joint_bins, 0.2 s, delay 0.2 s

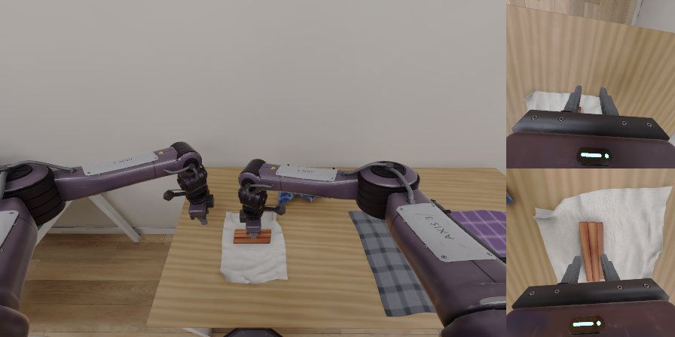R joints 77 9 -102 75 -73 -10 66, 471 -1 877, 0 0 -100, -100 -1 0, 38. L joints 82 36 -101 86 -74 -6 53, 504 177 913, 0 0 -100, 100 5 0, 34. Torso joints 820. Base. Head 0 45. Camera 138 1 1533, 70 0 -71, 0 -100 0

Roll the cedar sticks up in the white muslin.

131 130 126 128 129 131 111 88 129 122 125 121 131 130 102 79 128 128 128 128 128 128
